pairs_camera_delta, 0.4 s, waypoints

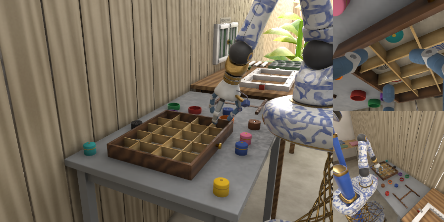R 195 18 1032, -17 81 56, -99 -14 -9, 61, tips 0 -39 147, 33 20 147, -33 19 147. Base. Camera 458, -2 -95 -32

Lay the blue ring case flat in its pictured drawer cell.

position x=+17 y=+4 z=+15 rotation rx=+2.0 ry=+4.2 rz=+1.9 grip=-1 thumb thumb_x=+0 thumb_y=+0 thumb_z=+0 index index_x=+0 index_y=+0 index_z=+0 middle middle_x=+0 middle_y=+0 middle_z=+0 | base forward=+0 left=+0 turn_left=+0.0
